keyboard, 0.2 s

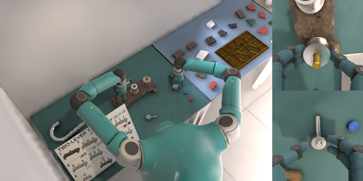R 265 1505 975, 0 100 0, 66 0 -75, 36, tips 0 -27 146, 12 26 147, -12 26 147. L -79 1441 848, 0 100 0, 48 0 -88, 43, tips 0 30 145, 12 -30 147, -12 -29 146. Base. Camera 1545, 1 85 53, 100 -1 0

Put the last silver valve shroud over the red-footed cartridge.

R> a1 f12 s1 x17 thumb 0 2 0 index 0 -3 0 middle 0 -2 0 L> r1 z4 thumb 0 5 1 index 0 -4 0 middle 0 -4 1
